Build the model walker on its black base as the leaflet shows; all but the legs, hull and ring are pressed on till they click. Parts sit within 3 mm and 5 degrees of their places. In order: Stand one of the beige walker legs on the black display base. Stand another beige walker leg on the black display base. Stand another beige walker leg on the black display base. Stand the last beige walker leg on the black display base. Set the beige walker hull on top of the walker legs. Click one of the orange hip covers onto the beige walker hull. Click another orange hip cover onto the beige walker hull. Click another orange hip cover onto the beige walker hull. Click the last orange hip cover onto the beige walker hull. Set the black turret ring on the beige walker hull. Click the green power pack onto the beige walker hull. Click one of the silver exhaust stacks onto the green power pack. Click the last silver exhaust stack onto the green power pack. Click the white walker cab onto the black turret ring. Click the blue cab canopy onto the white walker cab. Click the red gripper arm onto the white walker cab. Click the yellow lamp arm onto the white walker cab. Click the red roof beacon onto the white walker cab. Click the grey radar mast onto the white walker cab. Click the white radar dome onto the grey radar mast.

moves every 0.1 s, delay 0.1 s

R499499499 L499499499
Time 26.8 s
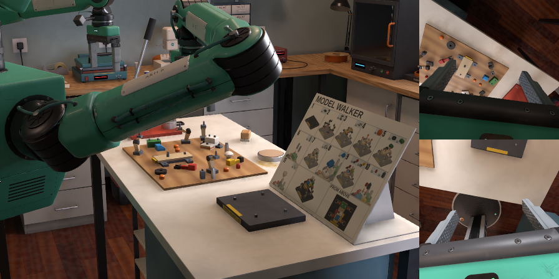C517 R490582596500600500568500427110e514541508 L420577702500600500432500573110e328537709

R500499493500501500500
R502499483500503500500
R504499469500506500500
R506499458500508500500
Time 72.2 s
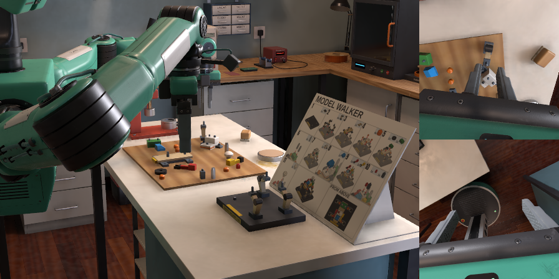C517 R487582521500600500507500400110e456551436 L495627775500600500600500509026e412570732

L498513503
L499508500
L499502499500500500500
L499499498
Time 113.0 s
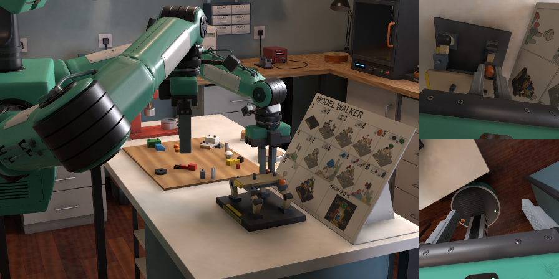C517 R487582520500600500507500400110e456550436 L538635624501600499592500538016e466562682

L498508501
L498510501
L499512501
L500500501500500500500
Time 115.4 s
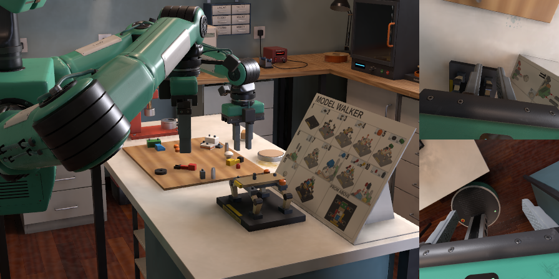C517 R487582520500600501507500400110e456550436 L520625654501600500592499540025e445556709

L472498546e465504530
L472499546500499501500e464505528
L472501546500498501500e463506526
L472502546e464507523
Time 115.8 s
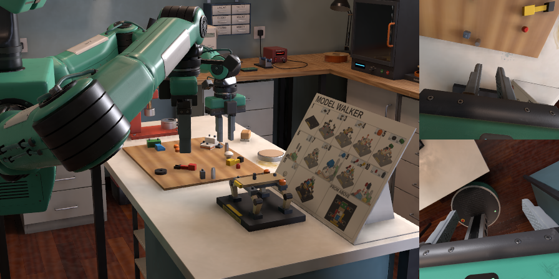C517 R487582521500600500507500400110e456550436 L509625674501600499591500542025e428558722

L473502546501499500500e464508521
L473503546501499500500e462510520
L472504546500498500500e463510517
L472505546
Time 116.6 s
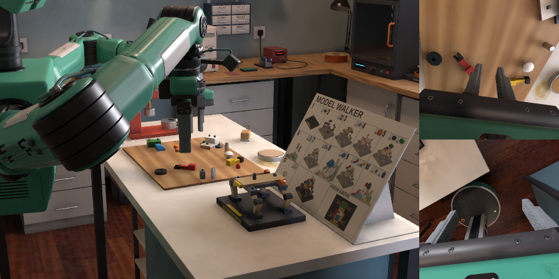C517 R487582521500600500507500400110e456550436 L486631714501600500589499545025e395568736

L474513542e471510505
L476514540500499500500e476509503
L479517535
L483518528500499500500
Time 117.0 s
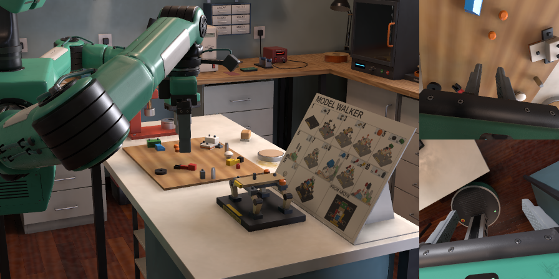C517 R487582521500600500507500400110e456551436 L476637731501600499589499546025e383572738

L487519520
L492519512
L496517506
L498513501501500500500
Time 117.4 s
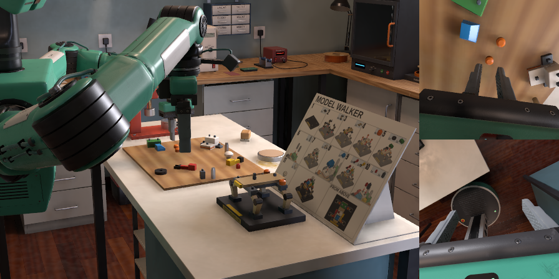C517 R487582521500600500507500400110e456551436 L472646738501600499588500547025e380575738

L499507499
L499502499
hold
hold
hold
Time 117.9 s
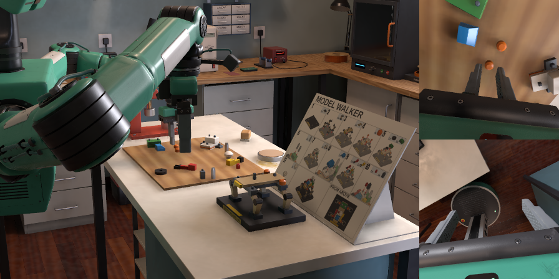C517 R487582521500600500507500400110e456551436 L472648738501600500588499547025e380576738

hold
hold
L500498498
hold
L500499498
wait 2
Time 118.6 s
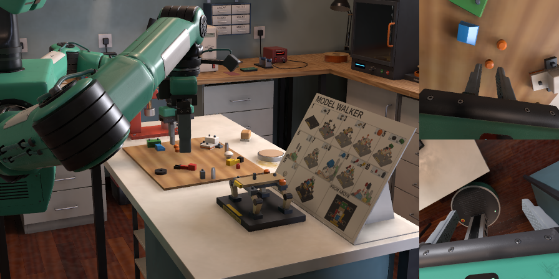C517 R487582521500600500507500400110e456551436 L473648737501600500588499547025e380576738

L499503500500500500504
L499508500
L499511500
L500511499
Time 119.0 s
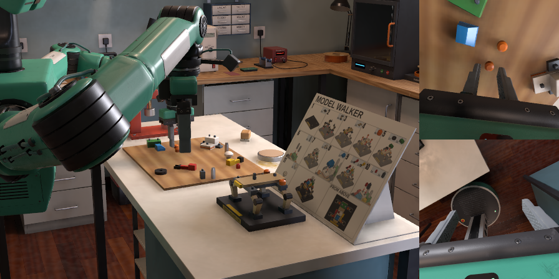C517 R487582521500600500507500400110e456551436 L472651738501600500588499547029e381576738

L500509499
L499506499
hold
hold
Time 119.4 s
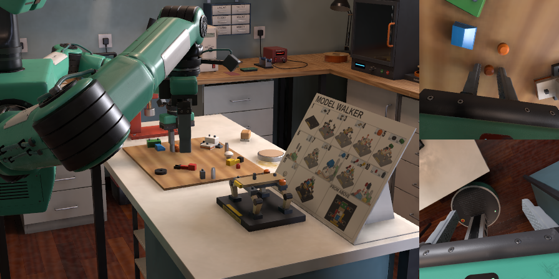C517 R487582521500600500507500400110e456551436 L473654738501600500588499547029e382576738

hold
L499499499500500500471
hold
hold
hold
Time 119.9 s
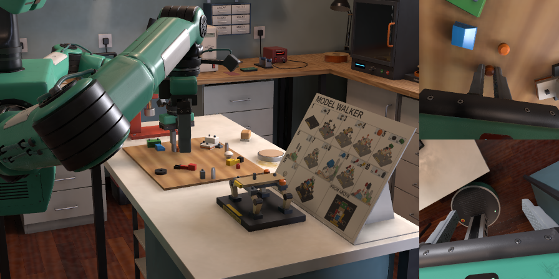C517 R487582521500600500507500400110e456551436 L473654737501600500588499547016e382576738

L500494499
L500484498
L502474493
L505467485
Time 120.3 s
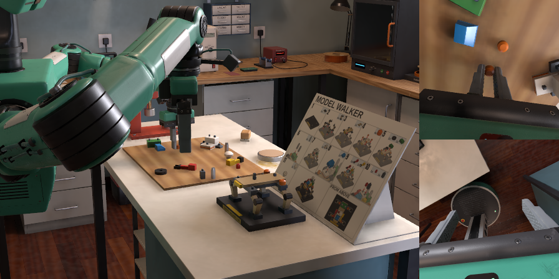C517 R487582521500600500507500400110e456551436 L473649736501600500588499547016e381576738

L509465474e509488499
L513467465500501500500
L515471459
L516476454
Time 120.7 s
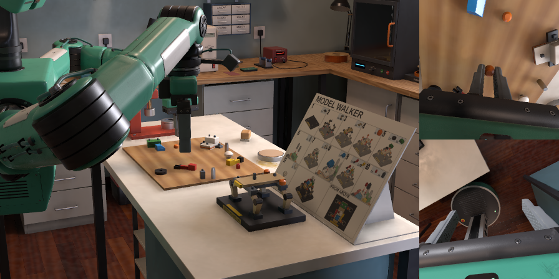C517 R487582521500600500507500400110e456550436 L478635723501600500589499546016e386571738

L517479452500501500500
L518483452e533483493
L518486451499502500500e535482491
L518487451e537484489
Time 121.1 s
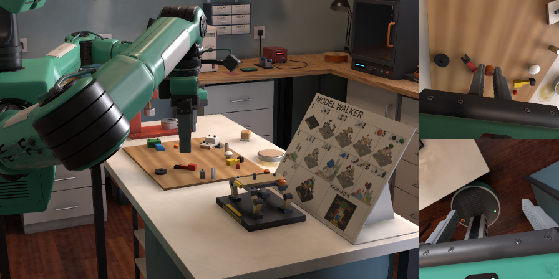C517 R487582521500600500507500400110e456550436 L486628702501600500589499545016e399565735

L517489451500501500500e537486488
L517491450500501500500e538487486
L518492450e540488483
L519493450499501500500e540488481
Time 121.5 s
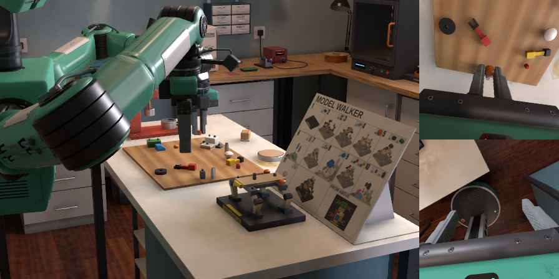C517 R487582521500600500507500400110e456550436 L494624681501600500590499544016e415559729

L518494450499501500500e541490478
L518495450e540490476
L518496450500501499500e539491474
L518496451500502499500e539492471
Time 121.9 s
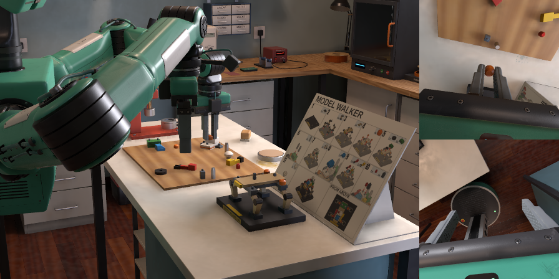C517 R487582521500600500507500400110e456550436 L502622659501600500591500543016e431554719

L518498450e539495469
L518498450e538496467
L518500450499501500500e537497464
L519500451e535498462
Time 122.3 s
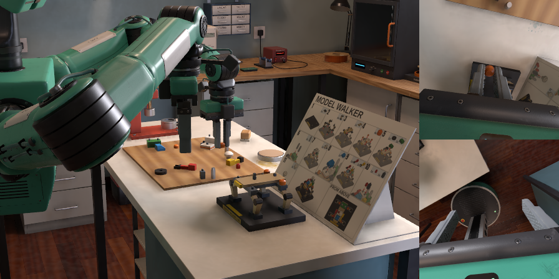C517 R487582521500600500507500400110e456550436 L510622637500600500591500541016e447551705

L519501451500501499500e533500461
L518502450500501499500e532503459
L517504451e529504459
L517505454499501500500e526506460
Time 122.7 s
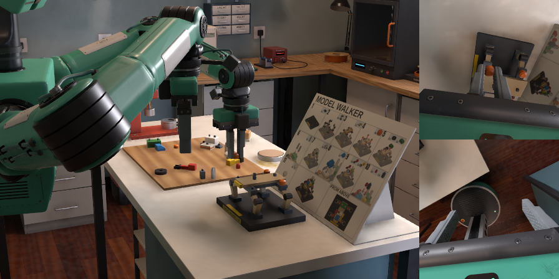C517 R487582520500600500507500400110e456550436 L519623616500600500592500540016e461552687

L515506459e522507463
L513508465500501499500
L510508472
L507510481
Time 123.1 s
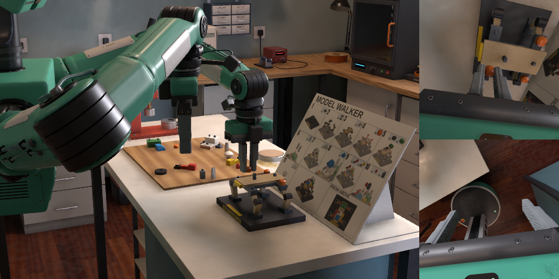C517 R487582520500600500507500400110e456550436 L525626600500600500592500538016e468555673

L504510489
L501509495
L500507498
L499505500
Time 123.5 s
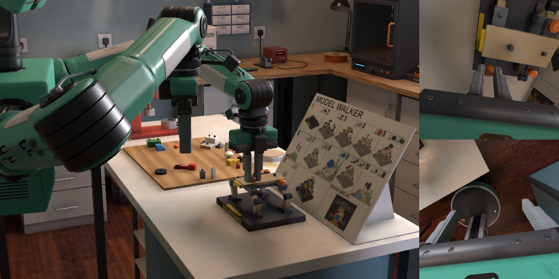C517 R487582520500600500507500400110e456550436 L526631596501600500592499538016e470558669

L499502500
hold
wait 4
L498499502
L498499503
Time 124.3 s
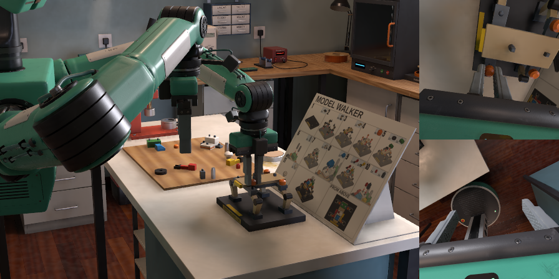C517 R487582520500600500507500400110e456550436 L526631596501600500592499538016e471558670

hold
hold
hold
L499501500
L499503500
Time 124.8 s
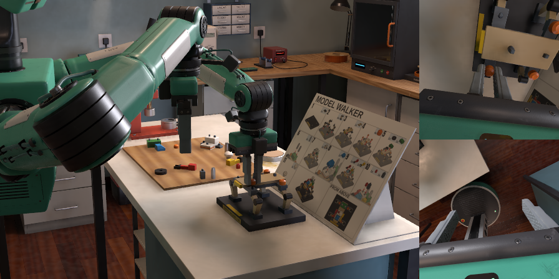C517 R487582520500600500507500400110e456550436 L526632597501600500592499538016e470558670

L499504500
L499504500
L499504500
L499505501
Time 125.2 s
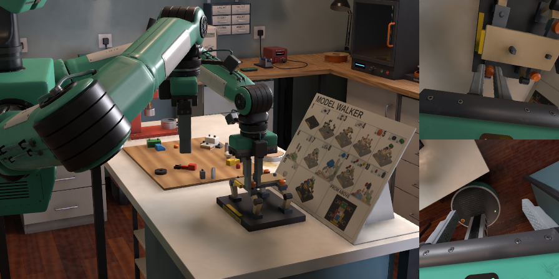C517 R487582520500600500507500400110e456550436 L526633596501600500592499539016e471559670

L499506501e501502498
L499508501
L499506500
L498508500
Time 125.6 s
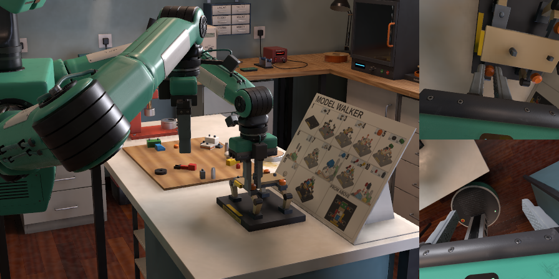C517 R487582520500600500507500400110e456550436 L526635597501600500592499538016e471559669

L499510500
L499511500
L499500501500500500500
L499499500
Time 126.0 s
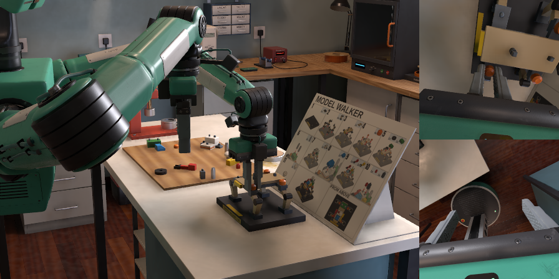C517 R487582520500600500507500400110e456550436 L526635597501600500592499539016e471560669

hold
hold
hold
hold
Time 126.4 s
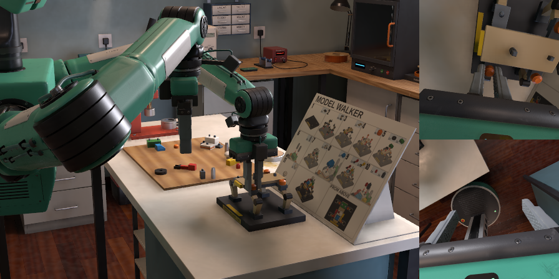C517 R487582520500600500507500400110e456550436 L526635596501600500592499539016e471559669

L499500500499501500510
L498500500499501501509
hold
hold
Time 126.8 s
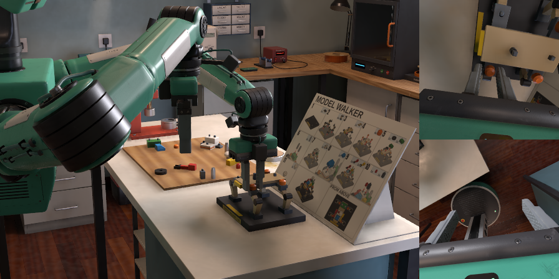C517 R487582520500600500507500400110e456550436 L526635596500600499593500538025e471560669

L499498501
L498490504
L496480508
L492474519
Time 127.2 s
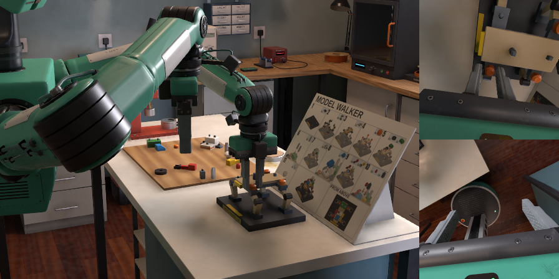C517 R487582520500600500507500400110e456550436 L526631598500600499593500538025e470558671

L488474531500499499500e485484526
L483479542e480486535
L481483549500499500500e476490540
L480488552500499501500e473494542
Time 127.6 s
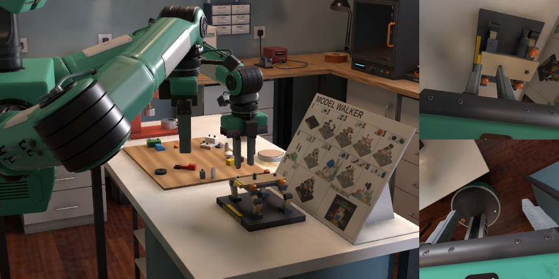C517 R487582520500600501507500400110e456550436 L520622614501600499592499539025e461552686

L479491553500499501500e471497541
L479494553e469500540
L480496553500499500500e468502538
L480498553e467504536
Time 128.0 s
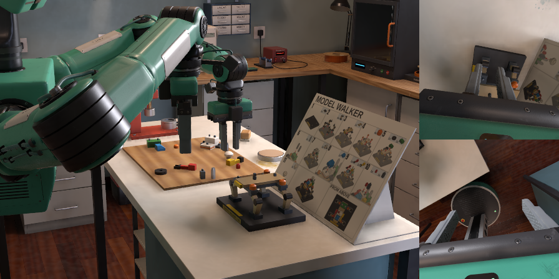C517 R487582520500600501507501400110e456550436 L511620636501600499592499540025e447551704

L479499554501499500500e465505534
L479500553e464507532
L479501553500499501500e463509530
L480502552500498501500e463510527
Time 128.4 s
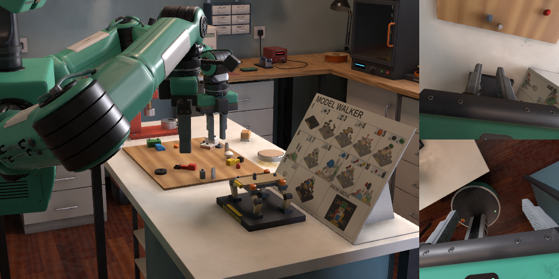C517 R487582521500600501507500400110e456550436 L503620659501600499591499541025e431554719

L480503553e462511525
L480504553e462511522
L480505552500499500500e462512520
L480506552e463512517
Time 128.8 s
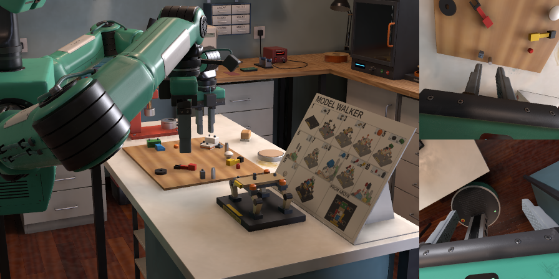C517 R487582521500600500507500400110e456550436 L495622682501600499590500543025e414559729

L480506552501499500500
L480507552501499500500
L480508551500499500500
L480510551500499500500
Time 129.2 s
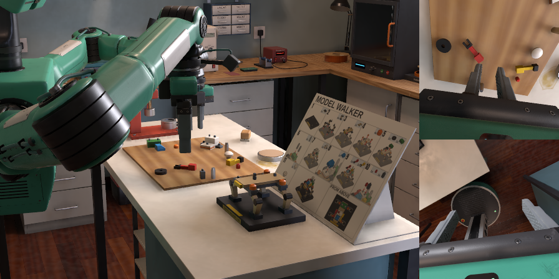C517 R487582521500600500507500400110e456550436 L487625705501600499590500544025e398565735

L480511551501499500500e472511506
L481512551501499500500e475509504
L481513550500499500500e478510503
L481516548500499500500
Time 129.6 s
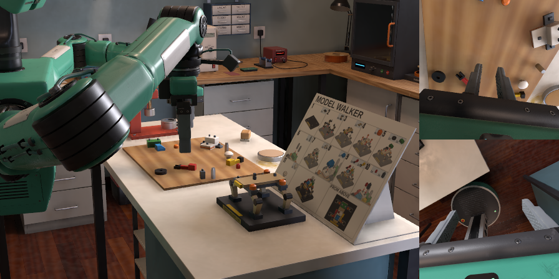C517 R487582521500600500507500400110e456551436 L479631727501600499589500545025e386570738

L482517546501499500500
L485519540501499500500
L488520532
L491521522
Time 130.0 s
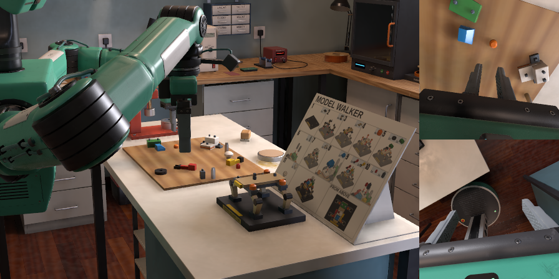C517 R487582521500600500507500400110e456551436 L472640745501600499589500547025e379575738

L493520514
L496516506
L498512501
hold
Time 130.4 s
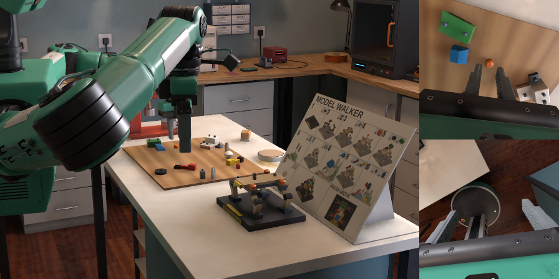C517 R487582521500600500507500400110e456551436 L471647749500600500589500546025e379576738

L499501499500499500500
hold
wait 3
L500499499
L500499498
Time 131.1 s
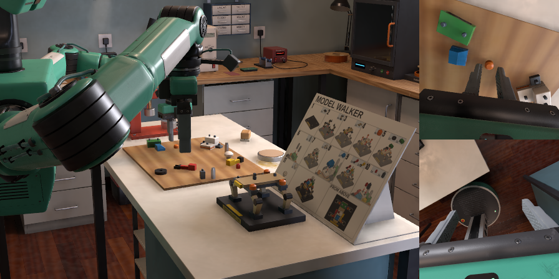C517 R487582521500600500507500400110e456551436 L471648749500600499588500547025e379577738

hold
hold
hold
L499503499500500500504
L499507499
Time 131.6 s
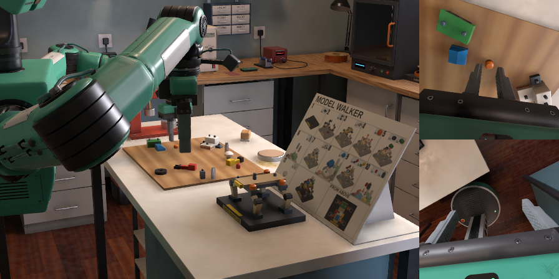C517 R487582521500600500507500400110e456551436 L471649748500600499588500547029e379577738

L500510499
L500511499e506498500
L499509499e505498500
L499505499e504499500
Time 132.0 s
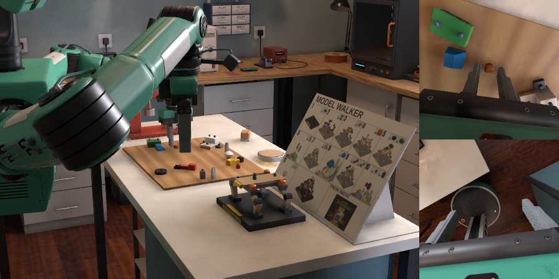C517 R487582521500600500507500400110e456550436 L471653748500600499588500547029e381576738

L499502499
hold
hold
hold
L500498500500500500471
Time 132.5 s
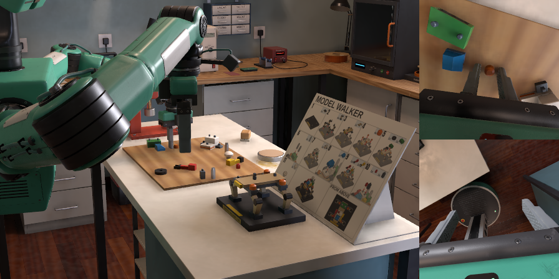C517 R487582521500600500507500400110e456550436 L471654748500600499588500547029e381577738

hold
hold
L499499499
L499493498
L499484497
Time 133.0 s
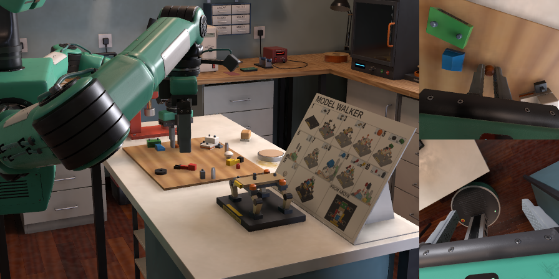C517 R487582521500600500507500400110e456550436 L471654748500600499588500547016e381576738

L502473493
L505467485500501500500
L508464474
L511466464500501500500
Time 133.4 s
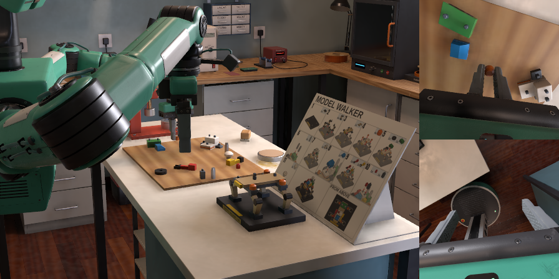C517 R487582521500600500507500400110e456550436 L473643744501600499588500547016e380575738

L515470458500501500500e517486498
L516475454500501500500
L517479452500501500500
L516483451
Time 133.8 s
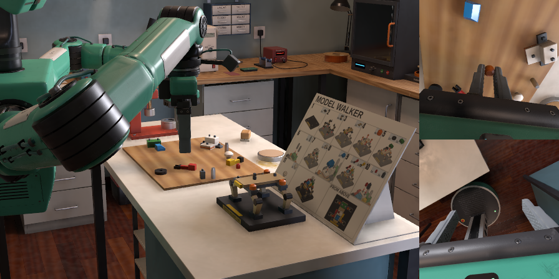C517 R487582521500600500507500400110e456551436 L479631725501600500589499545016e388570737

L516486451500501500500
L517488450500502500500
L517489449e534483491
L518490449499501500500
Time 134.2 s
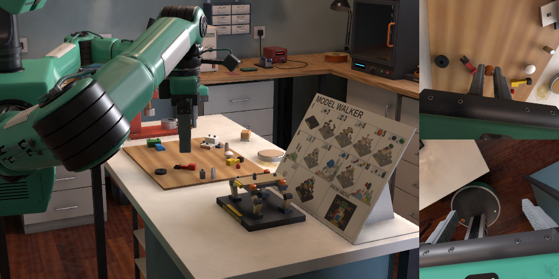C517 R487582521500600500507500400110e456550436 L487625704500600500590500544016e400564734

L517492449499501500500
L517494449
L517494449500501499500e538487483
L518496449499502499500e539487480
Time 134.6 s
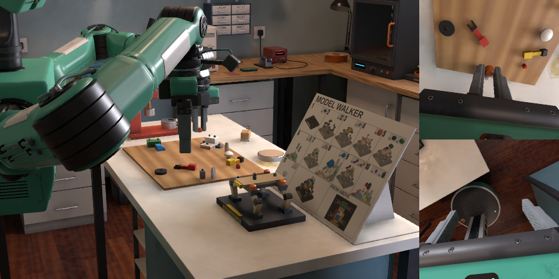C517 R487582521500600500507500400110e456550436 L494622682500600500590500543016e416558728

L518497449e540490478
L517498449500501500500e541491475
L517498450500501500500e540492473
L517499450e539494471
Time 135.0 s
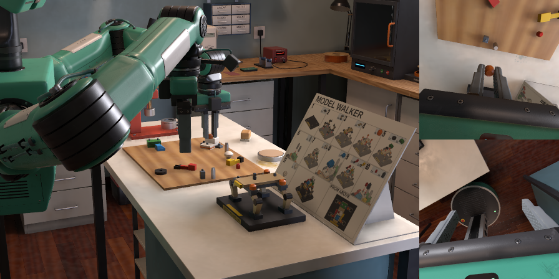C517 R487582521500600500507500400110e456550436 L502621660500600500591500541016e433554718

L517501449499501499500e538496469
L518503449500502499500e537497467
L517504451e536500465
L516504453e533501465
